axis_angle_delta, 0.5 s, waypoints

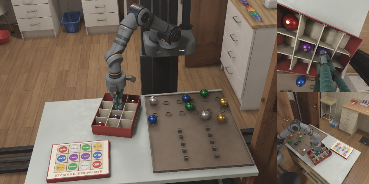R 472 -281 65, 0 0 -100, -66 -75 0, 9. Base. Camera 1796 -216 1164, -79 3 -61, 7 100 -4

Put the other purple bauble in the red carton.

position: 0.0 0.0 0.0; gripper: 2.2
base: 0.0 0.0 0.0
